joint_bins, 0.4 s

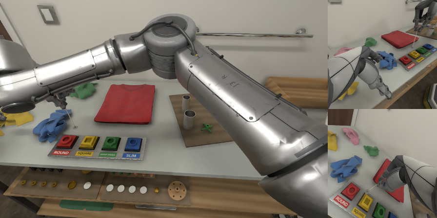R joints 107 10 -85 85 67 -89 108, 637 212 207, 6 -2 -100, 98 -17 6, 0, tips 17 40 134, 18 56 136, 7 47 76, -10 44 68. L joints 42 64 -7 71 103 -92 -14, 640 491 146, -26 -42 -87, -85 53 0, 104, tips 9 10 133, 25 -112 135, 7 -113 135, -11 -113 131. Torso joints 628. Base. Head -15 40. Camera 138 -18 537, 74 -20 -64, -26 -97 0

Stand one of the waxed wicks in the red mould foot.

125 95 121 88 125 138 124 0 128 128 128 128 128 128 128 128 128 128 128 128 128 128 128 129 128 128 129 255 128 128 128 128 128 128 128 128 128 128 128 128 128 128 128 128 128 128
